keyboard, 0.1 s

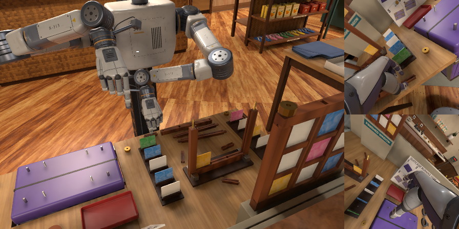R -155 372 597, 0 100 0, 39 0 -92, 72, tips 15 -12 123, 15 105 124, 6 43 74, -10 40 66, -22 39 60. L -114 676 796, 0 100 0, -30 0 95, 12, tips 15 -28 124, 15 -66 126, 7 -43 74, -10 -40 66, -22 -39 59. Base. Camera 719, -2 60 80, 100 3 0

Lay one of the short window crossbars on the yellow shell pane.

R> x1 L> f8
